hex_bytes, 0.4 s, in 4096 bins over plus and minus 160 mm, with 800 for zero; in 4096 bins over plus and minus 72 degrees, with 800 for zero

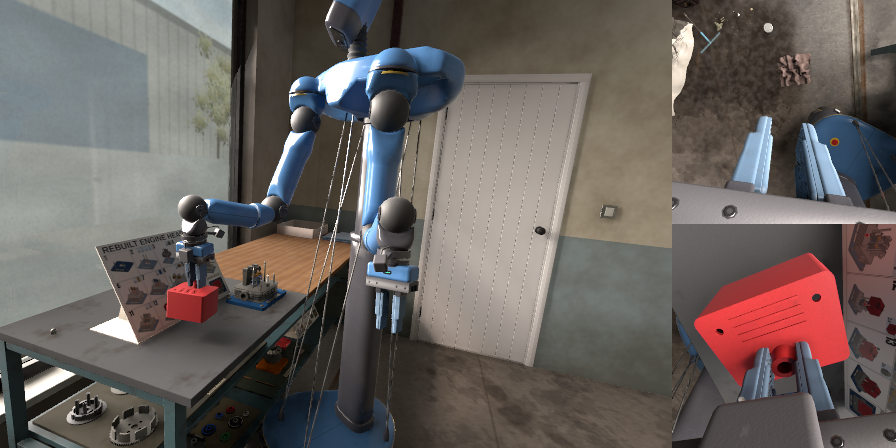R -384 359 892, 1 100 9, -95 -1 31, 22. L 132 301 602, 1 98 -18, -80 11 59, 24. Base. Camera 527, 1 17 99, 100 -8 0

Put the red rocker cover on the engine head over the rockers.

53383D6D878686E65FFF9800800800800800800BE1800800800
